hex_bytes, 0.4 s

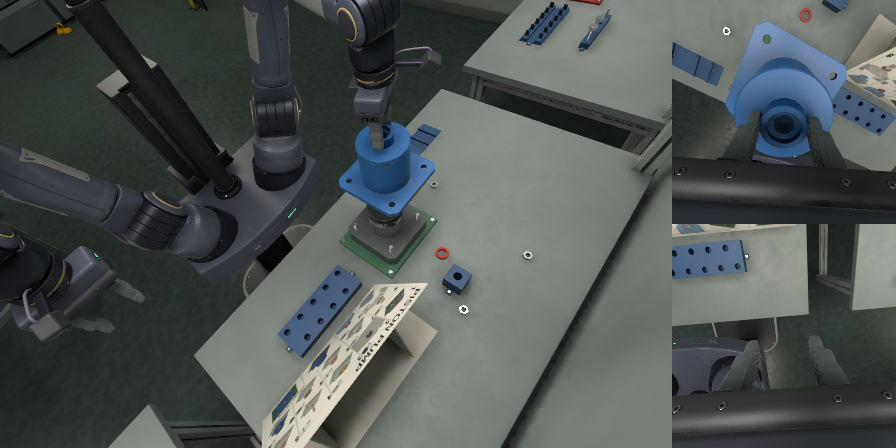R -440 446 152, 0 100 0, -66 0 -75, 50. L -2 465 479, 0 100 0, -31 0 -95, 47. Base. Camera 1649, -17 84 51, 98 19 0

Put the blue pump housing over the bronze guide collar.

8008008008008008008B379E87E90F800800800ABC800800800
